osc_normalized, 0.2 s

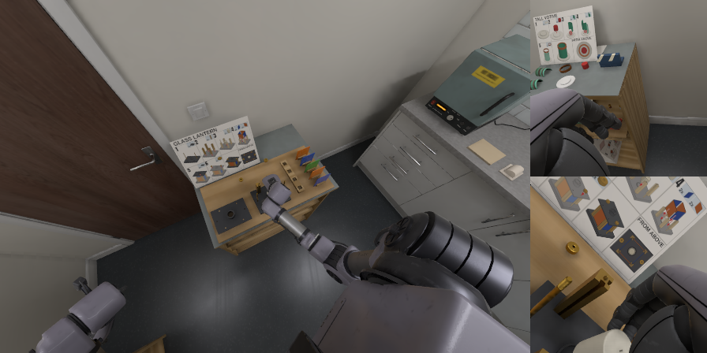R 438 -334 980, -6 -16 -99, 94 -34 0, 33, tips 15 19 124, 22 67 125, 5 67 125, -12 42 56, -28 39 52. L 479 360 1159, 34 0 -94, 19 -98 7, 96, tips 15 12 123, 26 -105 124, 5 -106 125, -16 -106 122, -40 -102 103. Base. Camera 204 -47 1822, 32 -34 -88, -73 -69 0

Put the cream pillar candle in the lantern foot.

[0.007, -0.003, -0.064, -0.039, 0.001, -0.015, 0.63, 0.000, 0.000, 0.000, 0.000, 0.000, 0.000, 0.000, 0.000, 0.000, 0.000, 0.000, 0.000, 0.000, 0.000, 0.000, 0.000, 0.000, 0.000, 0.000, 0.000, 0.000, -1.00, 0.000, 0.000, 0.000, 0.000, 0.000, 0.000, 0.000, 0.000, 0.000, 0.000, 0.000, 0.000, 0.000, 0.000, 0.000, 0.000, 0.000, 0.000]
